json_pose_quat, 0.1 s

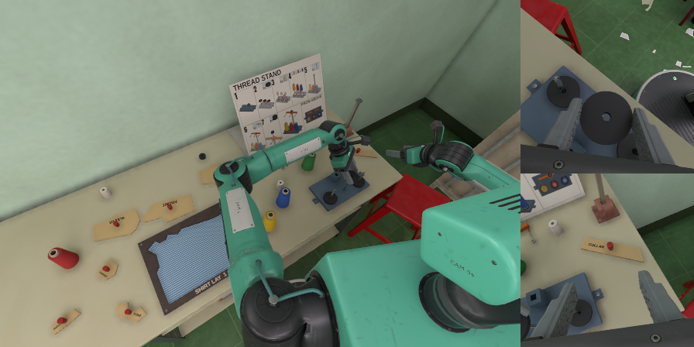R 543 -330 207, 69 11 -71, 15 -99 -1, 67. L 507 -165 129, -38 -50 -78, -81 59 2, 54. Base. Camera 51 298 913, 54 -13 -83, -16 -99 5
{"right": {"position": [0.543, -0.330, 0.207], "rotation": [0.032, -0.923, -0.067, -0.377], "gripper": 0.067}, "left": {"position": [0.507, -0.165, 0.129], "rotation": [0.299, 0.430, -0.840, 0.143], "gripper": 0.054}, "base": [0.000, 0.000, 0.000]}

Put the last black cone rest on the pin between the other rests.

{"right": {"position": [0.543, -0.329, 0.207], "rotation": [0.031, -0.923, -0.068, -0.377]}, "left": {"position": [0.507, -0.174, 0.117], "rotation": [0.299, 0.424, -0.843, 0.140], "gripper": 0.045}}
